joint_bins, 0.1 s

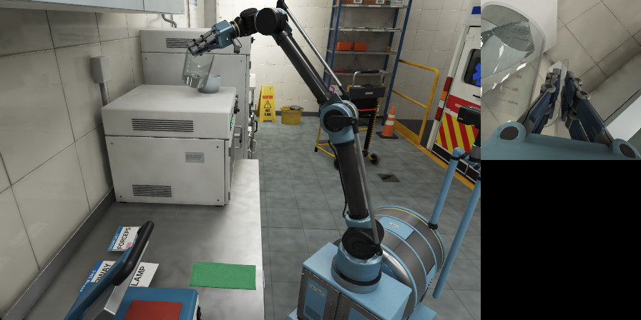R joints 79 20 44 64 61 -22, 588 -650 621, 86 -33 -40, 51 42 75, 9. Camera 1305 378 724, -62 -66 -42, -73 68 2

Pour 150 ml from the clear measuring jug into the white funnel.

128 128 128 128 128 128 0
